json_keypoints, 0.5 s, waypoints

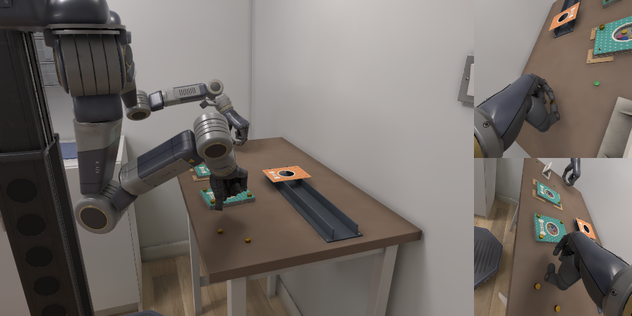R 320 -164 43, 1 0 -100, 46 89 1, 10, tips 18 29 107, 18 65 108, 7 44 74, -10 40 66, -21 39 59. L 492 331 23, 0 0 -100, -64 76 0, 0, tips 18 -35 106, 20 -56 109, 6 -44 69, -10 -40 61, -21 -40 55. Base. Camera 166 -839 416, 25 90 -34, 96 -27 -1
{"right": {"points": [318.6, -164.5, 162.6, 313.1, -177.1, 42.5, 327.0, -150.7, 42.7], "thumb": [17.6, 29.5, 106.5], "index": [17.8, 64.5, 107.5], "middle": [6.7, 44.0, 74.3], "ring": [-9.7, 40.3, 65.7], "little": [-21.0, 39.4, 59.3]}, "left": {"points": [491.9, 330.7, 143.5, 485.9, 338.4, 23.5, 498.9, 323.0, 23.5], "thumb": [17.7, -34.7, 106.3], "index": [19.7, -56.2, 108.5], "middle": [6.5, -43.5, 69.0], "ring": [-10.2, -40.4, 61.1], "little": [-20.9, -39.9, 55.2]}, "base": [0.0, 0.0, 0.000]}

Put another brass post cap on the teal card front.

{"right": {"points": [303.8, -207.6, 155.0, 297.4, -221.5, 35.0, 311.2, -194.9, 34.9], "thumb": [17.6, 29.5, 105.8], "index": [17.7, 64.3, 107.4], "middle": [6.6, 44.1, 74.0], "ring": [-9.7, 40.5, 65.5], "little": [-21.2, 39.2, 59.4]}, "left": {"points": [466.6, 281.7, 151.2, 460.4, 289.5, 31.2, 473.3, 274.0, 31.3], "thumb": [18.1, -45.2, 101.1], "index": [20.8, -45.4, 101.7], "middle": [6.5, -44.1, 63.0], "ring": [-10.0, -42.8, 56.0], "little": [-21.5, -41.0, 51.4]}, "base": [-0.1, -0.1, 0.000]}
